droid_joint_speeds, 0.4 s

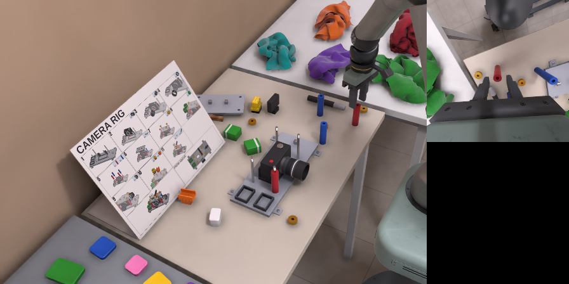R joints 16 18 -24 127 12 37 -34, 352 -235 96, 0 0 -100, 26 97 0, 38. Torso joints 486. Base. Camera -24 941 1063, 47 -57 -68, -83 -55 -10

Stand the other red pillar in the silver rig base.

[0.09, 0.17, 0.09, 0.05, 0.13, -0.21, -0.12, 0.65, 0.000, 0.000, 0.000, 0.000]
